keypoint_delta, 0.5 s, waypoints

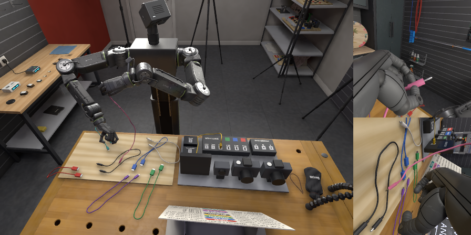R -401 810 677, -12 73 -67, 99 7 -10, 22, tips 13 15 90, 14 63 91, 5 37 62, -8 34 56, -18 33 50. L -337 471 709, -73 58 36, 58 26 77, 1, tips 15 -28 90, 17 -44 91, 6 -38 53, -9 -36 47, -19 -35 43. Base. Camera 925, -2 68 74, 100 4 0

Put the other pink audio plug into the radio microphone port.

R502511501487504508496505504t501500500i500500500m500500499r500500500l500500500 L501445501496498497502501504t502495498i500504498m500500499r500500500l500500500 B500500500
